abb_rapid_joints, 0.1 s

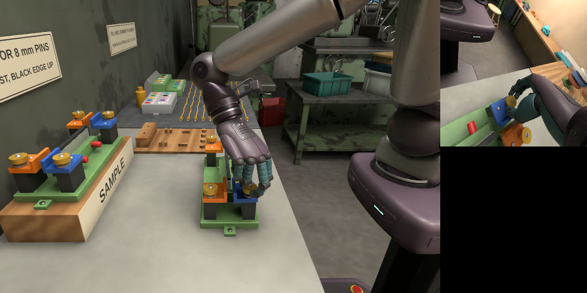R joints -28 32 -39 97 43 90 -150, 429 75 97, 0 -1 -100, -60 80 -1, 23, tips 15 28 124, 23 66 125, 6 66 125, -10 40 61, -21 40 55. Torso joints 624. Base. Camera 502 531 408, -3 -90 -44, -100 2 1
MoveAbsJ [-28.1,31.7,-38.6,97.5,42.6,90.2,-150.4], vmax, fine, tool0;
g_MoveTo 22.9;
Set_thumb [15.4,28.3,123.9];
Set_index [23.4,66.2,125.1];
Set_middle [6.1,66.2,124.9];
Set_ring [-9.5,40.1,60.8];
Set_little [-21.1,39.7,55.0];
Set_torso [624.3];
Set_base [0.0,0.0,0.0];

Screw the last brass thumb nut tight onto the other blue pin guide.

MoveAbsJ [-32.4,23.9,-45.9,110.5,56.1,73.4,-128.8], vmax, fine, tool0;
g_MoveTo 8.0;
Set_thumb [15.4,36.4,121.9];
Set_index [22.7,61.8,124.3];
Set_middle [6.0,61.9,123.5];
Set_ring [-9.5,40.1,57.8];
Set_little [-20.8,40.1,53.6];
Set_torso [625.5];
Set_base [-0.1,0.0,0.0];
